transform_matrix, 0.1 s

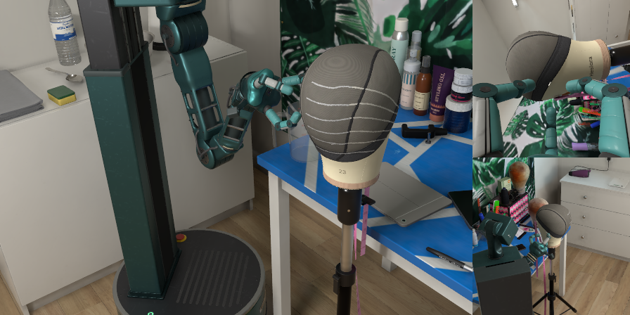R 409 -336 335, 77 -62 12, 50 49 -71, 55, tips 0 -37 144, 30 18 142, -31 18 143. Camera 480 -1400 833, -17 84 -51, 98 16 -6
matrix: -0.383 0.504 0.774 0.409 -0.611 0.490 -0.622 -0.336 -0.693 -0.711 0.121 0.335; gripper: 0.055; thumb: 0.000 -0.037 0.144; index: 0.030 0.018 0.142; middle: -0.031 0.018 0.143

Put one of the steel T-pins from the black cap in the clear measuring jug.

matrix: -0.382 0.504 0.774 0.416 -0.611 0.490 -0.621 -0.341 -0.693 -0.711 0.121 0.336; gripper: 0.037; thumb: 0.000 -0.027 0.137; index: 0.022 0.013 0.136; middle: -0.022 0.013 0.136
